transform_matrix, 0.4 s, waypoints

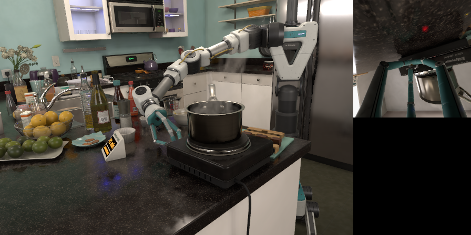R 760 -451 42, 63 64 -43, -28 71 65, 10, tips 0 -6 199, 5 0 196, -22 7 199. Base. Camera 1526 -219 371, -92 -27 -28, -27 96 -5
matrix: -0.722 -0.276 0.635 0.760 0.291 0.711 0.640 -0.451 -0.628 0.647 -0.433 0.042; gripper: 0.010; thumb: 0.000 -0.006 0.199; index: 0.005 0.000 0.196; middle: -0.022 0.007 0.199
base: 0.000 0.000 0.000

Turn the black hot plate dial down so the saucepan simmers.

matrix: -0.722 -0.286 0.631 0.761 0.273 0.720 0.638 -0.449 -0.636 0.633 -0.442 0.044; gripper: 0.000; thumb: 0.000 0.001 0.197; index: 0.006 0.003 0.197; middle: -0.010 0.006 0.197
